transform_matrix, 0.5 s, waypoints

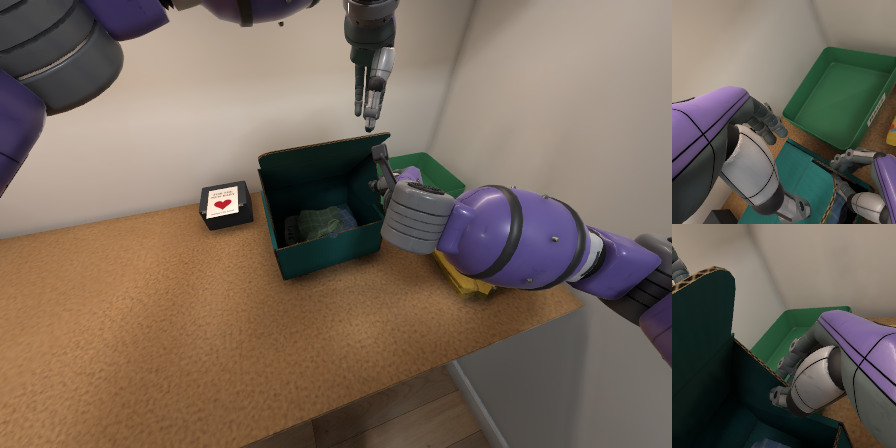R 576 -86 184, 69 46 -55, 55 -83 0, 3, tips 16 39 124, 21 58 125, 4 57 125, -12 61 121. L 585 -61 317, -15 3 -99, -97 18 16, 72, tips 15 -3 124, 21 -90 126, 4 -90 125, -13 -91 122. Base. Head 0 46. Camera 186 0 465, 70 0 -72, 0 -100 0
right matrix: 0.464 0.554 0.691 0.576 0.305 -0.832 0.463 -0.086 0.832 -0.004 -0.555 0.184; gripper: 0.003; thumb: 0.016 0.039 0.124; index: 0.021 0.058 0.125; middle: 0.004 0.057 0.125; ring: -0.012 0.061 0.121
left matrix: -0.179 -0.972 -0.153 0.585 -0.984 0.177 0.030 -0.061 -0.002 0.156 -0.988 0.317; gripper: 0.072; thumb: 0.015 -0.003 0.124; index: 0.021 -0.090 0.126; middle: 0.004 -0.090 0.125; ring: -0.013 -0.091 0.122
base: 0.000 0.000 0.000
head: 0.000 0.801

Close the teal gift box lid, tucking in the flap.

right matrix: 0.404 0.596 0.694 0.568 0.301 -0.803 0.514 -0.087 0.864 0.001 -0.504 0.158; gripper: 0.012; thumb: 0.015 0.033 0.124; index: 0.021 0.060 0.125; middle: 0.004 0.062 0.125
left matrix: -0.179 -0.972 -0.153 0.582 -0.984 0.176 0.031 -0.062 -0.003 0.156 -0.988 0.315
head: 0.000 0.804
